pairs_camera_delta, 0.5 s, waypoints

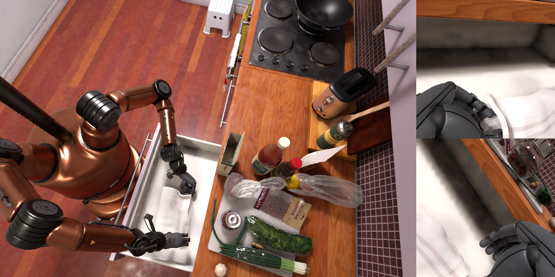R -121 402 939, 6 37 93, 100 0 -6, 45, tips 13 11 105, 18 68 105, 4 68 105, -11 68 102. L -100 262 1060, -22 93 29, -97 -18 -16, 10, tips 13 -23 105, 13 -56 106, 5 -36 62, -9 -34 56. Camera 1833, 6 -37 -93

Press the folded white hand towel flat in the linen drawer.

R: position x=+0 y=+0 z=+0 rotation rx=-0.1 ry=-0.2 rz=-0.2 grip=+1 thumb thumb_x=+0 thumb_y=+0 thumb_z=+0 index index_x=+0 index_y=+0 index_z=+1 middle middle_x=+0 middle_y=+0 middle_z=+0 ring ring_x=+0 ring_y=+0 ring_z=+0 | L: position x=+0 y=+0 z=+0 grip=-10 thumb thumb_x=+0 thumb_y=-8 thumb_z=+0 index index_x=+1 index_y=+14 index_z=-1 middle middle_x=+0 middle_y=+0 middle_z=+0 ring ring_x=+0 ring_y=+0 ring_z=+0
